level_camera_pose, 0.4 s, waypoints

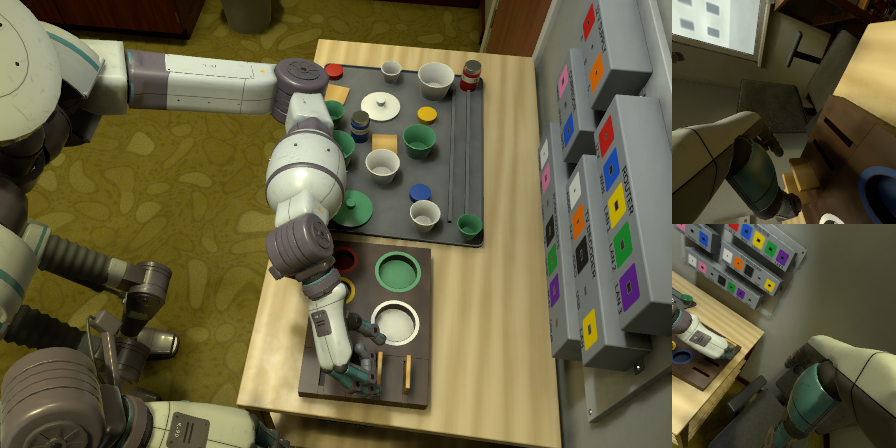R -135 739 146, 0 100 0, 99 0 -12, 119, tips 21 -14 152, 30 130 154, 6 130 155. L 61 966 338, 69 72 -9, 12 1 99, 45, tips 21 -13 153, 21 -103 155, 8 -55 93. Base. Camera 1060, 0 84 54, 100 1 0
R466685287500600500599500488119t500500500i500500500m500500500 L515742334569572491512501599045t500500500i500500500m500500500 B500500500

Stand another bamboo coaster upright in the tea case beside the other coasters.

L515740343568572491512501599032t500490500i500509500m500500499
